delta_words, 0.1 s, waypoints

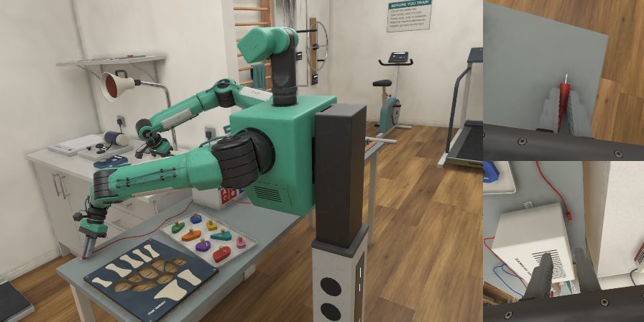R -359 498 1447, 31 86 40, -78 -1 62, 28. L -655 729 1112, -28 87 -41, -83 0 55, 11. Base. Camera 747, -3 34 94, 100 8 0

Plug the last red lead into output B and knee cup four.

R left 1 down 10 away 1 tipaway 0 L left 4 up 12 near 2 tipaway 0 close 11 B500501500
